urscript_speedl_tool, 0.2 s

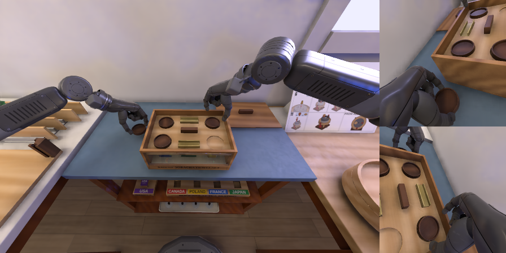R 93 290 350, 1 100 1, -68 0 73, 40, tips 15 9 124, 15 85 125, 7 44 73, -10 40 65, -22 39 58. L -207 371 357, 18 97 -19, -71 0 -70, 33, tips 15 -13 124, 15 -77 125, 7 -44 67, -10 -41 59, -21 -40 54. Base. Head 0 32. Camera 431, 0 72 70, 100 0 0

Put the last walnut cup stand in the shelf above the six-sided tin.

speedl(in_tool([-0.170, -0.010, -0.005, 0.01, 0.00, 0.53]), a=5) # right
rq_move(147) # right
set_thumb([0.000, 0.000, 0.000]) # right
set_index([0.000, 0.000, 0.000]) # right
set_middle([0.000, 0.000, 0.000]) # right
set_ring([0.000, 0.000, 0.000]) # right
set_little([0.003, 0.000, 0.008]) # right
speedl(in_tool([0.072, -0.006, -0.206, 0.00, 0.00, 0.00]), a=5) # left
rq_move(205) # left
set_thumb([0.000, 0.000, 0.000]) # left
set_index([0.000, 0.000, 0.000]) # left
set_middle([0.000, 0.000, -0.007]) # left
set_ring([0.000, -0.005, -0.006]) # left
set_little([-0.002, -0.005, -0.005]) # left
set_base([0.000, 0.000, 0.00])
set_head([0.00, 0.00])
